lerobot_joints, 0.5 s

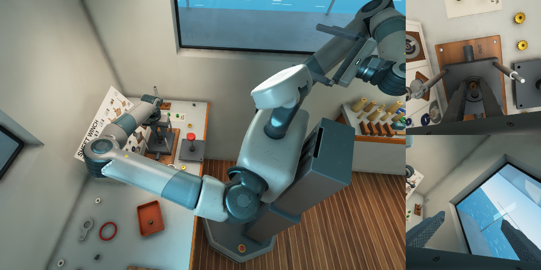R joints 36 135 103 134 142 -114 56, 56 -267 1406, 95 -30 -8, -17 -72 67, 128. L joints 101 14 -109 99 -82 73 13, 567 -2 891, 0 0 -100, -93 -36 0, 29. Torso joints 661. Base. Camera 86 430 1783, 26 -50 -82, -89 -45 0
{"right_j1.pos": 35.9, "right_j2.pos": 134.8, "right_j3.pos": 103.0, "right_j4.pos": 134.5, "right_j5.pos": 141.9, "right_j6.pos": -114.1, "right_j7.pos": 55.8, "right_grip.pos": 100, "left_j1.pos": 100.8, "left_j2.pos": 14.0, "left_j3.pos": -108.7, "left_j4.pos": 98.8, "left_j5.pos": -81.6, "left_j6.pos": 72.8, "left_j7.pos": 13.1, "left_grip.pos": 23, "t1.pos": 661.3, "forward.pos": 0.0, "left.pos": 0.0, "turn_left.pos": 0.0}

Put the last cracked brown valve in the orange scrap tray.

{"right_j1.pos": 35.9, "right_j2.pos": 134.8, "right_j3.pos": 103.0, "right_j4.pos": 134.5, "right_j5.pos": 141.9, "right_j6.pos": -114.1, "right_j7.pos": 55.8, "right_grip.pos": 100, "left_j1.pos": 100.6, "left_j2.pos": 14.1, "left_j3.pos": -108.8, "left_j4.pos": 98.7, "left_j5.pos": -81.9, "left_j6.pos": 72.6, "left_j7.pos": 13.1, "left_grip.pos": 0, "t1.pos": 661.3, "forward.pos": 0.0, "left.pos": -0.1, "turn_left.pos": 0.0}
